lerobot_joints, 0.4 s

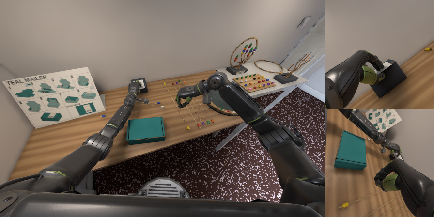R joints 53 35 -48 96 79 -71 -26, 503 -87 964, 3 8 -100, 33 94 9, 0, tips 15 42 124, 24 50 125, 7 51 125, -10 41 61, -21 41 55. L joints 39 10 -24 48 -83 -11 107, 755 206 875, 75 -1 -66, -66 0 -75, 10, tips 15 -38 124, 24 -63 125, 6 -64 125, -10 -40 66, -21 -39 59. Torso joints 453. Base. Head 2 50. Camera 100 2 1417, 64 2 -77, 4 -100 0
{"right_j1.pos": 53.5, "right_j2.pos": 35.1, "right_j3.pos": -47.8, "right_j4.pos": 95.8, "right_j5.pos": 79.1, "right_j6.pos": -71.4, "right_j7.pos": -25.7, "right_grip.pos": 0, "right_thumb_x.pos": 14.9, "right_thumb_y.pos": 41.6, "right_thumb_z.pos": 124.4, "right_index_x.pos": 23.5, "right_index_y.pos": 50.4, "right_index_z.pos": 125.5, "right_middle_x.pos": 6.5, "right_middle_y.pos": 50.5, "right_middle_z.pos": 125.1, "right_ring_x.pos": -10.3, "right_ring_y.pos": 41.4, "right_ring_z.pos": 60.9, "right_little_x.pos": -21.4, "right_little_y.pos": 40.5, "right_little_z.pos": 55.0, "left_j1.pos": 39.2, "left_j2.pos": 10.3, "left_j3.pos": -24.3, "left_j4.pos": 48.2, "left_j5.pos": -82.9, "left_j6.pos": -10.6, "left_j7.pos": 107.1, "left_grip.pos": 10, "left_thumb_x.pos": 15.2, "left_thumb_y.pos": -38.1, "left_thumb_z.pos": 124.1, "left_index_x.pos": 23.7, "left_index_y.pos": -62.7, "left_index_z.pos": 125.2, "left_middle_x.pos": 6.4, "left_middle_y.pos": -63.7, "left_middle_z.pos": 125.4, "left_ring_x.pos": -9.7, "left_ring_y.pos": -40.0, "left_ring_z.pos": 65.5, "left_little_x.pos": -21.1, "left_little_y.pos": -39.3, "left_little_z.pos": 59.3, "t1.pos": 452.8, "forward.pos": 0.0, "left.pos": 0.0, "turn_left.pos": 0.0, "pan.pos": 2.0, "tilt.pos": 50.0}

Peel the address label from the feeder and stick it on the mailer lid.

{"right_j1.pos": 53.4, "right_j2.pos": 35.2, "right_j3.pos": -47.8, "right_j4.pos": 96.1, "right_j5.pos": 79.0, "right_j6.pos": -71.4, "right_j7.pos": -25.5, "right_grip.pos": 0, "right_thumb_x.pos": 15.1, "right_thumb_y.pos": 45.3, "right_thumb_z.pos": 123.4, "right_index_x.pos": 23.2, "right_index_y.pos": 47.2, "right_index_z.pos": 124.0, "right_middle_x.pos": 6.3, "right_middle_y.pos": 48.7, "right_middle_z.pos": 124.2, "right_ring_x.pos": -10.5, "right_ring_y.pos": 41.6, "right_ring_z.pos": 60.6, "right_little_x.pos": -21.0, "right_little_y.pos": 40.5, "right_little_z.pos": 54.9, "left_j1.pos": 37.2, "left_j2.pos": 12.8, "left_j3.pos": -26.5, "left_j4.pos": 56.2, "left_j5.pos": -60.0, "left_j6.pos": -13.5, "left_j7.pos": 86.3, "left_grip.pos": 0, "left_thumb_x.pos": 16.0, "left_thumb_y.pos": -44.2, "left_thumb_z.pos": 121.9, "left_index_x.pos": 22.6, "left_index_y.pos": -57.4, "left_index_z.pos": 124.2, "left_middle_x.pos": 6.4, "left_middle_y.pos": -59.5, "left_middle_z.pos": 123.6, "left_ring_x.pos": -9.6, "left_ring_y.pos": -39.9, "left_ring_z.pos": 60.3, "left_little_x.pos": -20.2, "left_little_y.pos": -39.3, "left_little_z.pos": 55.6, "t1.pos": 452.7, "forward.pos": 0.0, "left.pos": 0.0, "turn_left.pos": 0.0, "pan.pos": 2.0, "tilt.pos": 50.1}
